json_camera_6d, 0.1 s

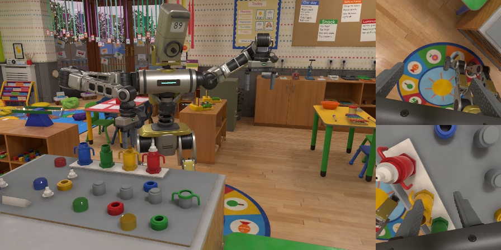R -239 78 1228, 0 96 27, -45 25 -86, 50. L 329 -172 1360, 0 96 27, -98 5 -20, 110. Base. Camera 571, 0 -96 -27
{"right": {"position": [-0.239, 0.078, 1.228], "rotation": [0.894, 0.120, -0.433, -0.449, 0.245, -0.859], "gripper": 0.050}, "left": {"position": [0.329, -0.172, 1.360], "rotation": [0.211, 0.264, -0.941, -0.977, 0.055, -0.204], "gripper": 0.110}, "base": [0.000, 0.000, 0.000]}

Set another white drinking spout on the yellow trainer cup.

{"right": {"position": [-0.284, 0.098, 1.209], "rotation": [0.893, 0.121, -0.434, -0.450, 0.242, -0.859], "gripper": 0.050}, "left": {"position": [0.329, -0.172, 1.360], "rotation": [0.211, 0.264, -0.941, -0.977, 0.055, -0.204], "gripper": 0.110}, "base": [0.000, 0.000, 0.000]}
